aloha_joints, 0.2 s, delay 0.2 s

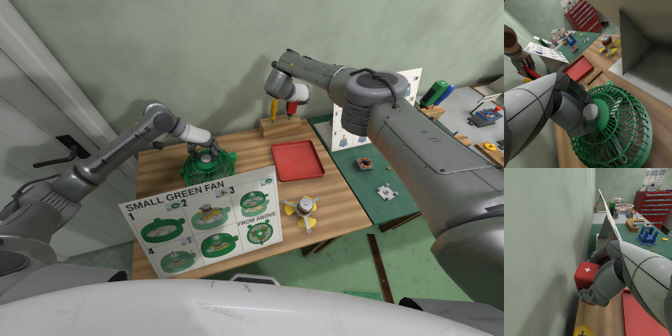R joints 81 14 -85 32 -138 69 -37, 879 -112 189, 59 10 -80, 17 -99 0, 36, tips 14 24 134, 25 76 135, 7 76 136, -11 75 131. L joints 27 47 -30 109 77 -73 -37, 566 217 133, 0 0 -100, -17 99 0, 29, tips 15 -27 134, 26 -73 135, 7 -72 135, -11 -68 131. Torso joints 883. Base. Head 5 56. Camera 129 8 730, 56 4 -83, 8 -100 0
[0.468, 0.816, -0.527, 1.908, 1.347, -1.271, -0.651, 0.28, 0.015, -0.027, 0.134, 0.026, -0.073, 0.135, 0.007, -0.072, 0.135, -0.011, -0.068, 0.131, 1.408, 0.250, -1.483, 0.564, -2.403, 1.201, -0.642, 0.34, 0.014, 0.024, 0.134, 0.025, 0.076, 0.135, 0.007, 0.076, 0.136, -0.011, 0.075, 0.131, 0.883, 0.000, 0.000, 0.000, 0.082, 0.970]

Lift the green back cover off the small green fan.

[0.481, 0.831, -0.514, 1.935, 1.363, -1.289, -0.624, 0.14, 0.019, -0.067, 0.118, 0.022, -0.047, 0.126, 0.006, -0.058, 0.130, -0.011, -0.066, 0.131, 1.409, 0.251, -1.484, 0.568, -2.404, 1.203, -0.641, 0.20, 0.019, 0.066, 0.118, 0.023, 0.052, 0.127, 0.006, 0.062, 0.131, -0.012, 0.069, 0.130, 0.883, 0.000, 0.000, 0.000, 0.083, 0.969]
